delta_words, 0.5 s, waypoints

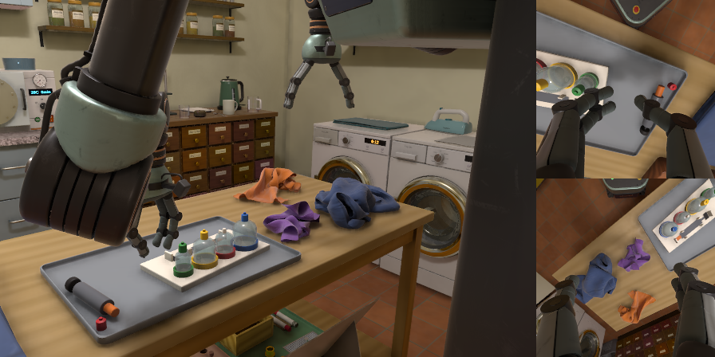R 120 87 985, 0 100 0, -99 0 -17, 126, tips 0 -75 146, 12 74 147, -12 74 147. L -200 317 690, 0 100 0, -50 0 -86, 27, tips 0 21 145, 12 -25 146, -12 -21 146. Base. Camera 429, 0 27 96, 100 -2 0

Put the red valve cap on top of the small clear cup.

R down 1 away 1t500500500i500500500m500500500 L left 33 down 7 near 46 cw 45 open 3t500503501i500502501m500499501 B500500500
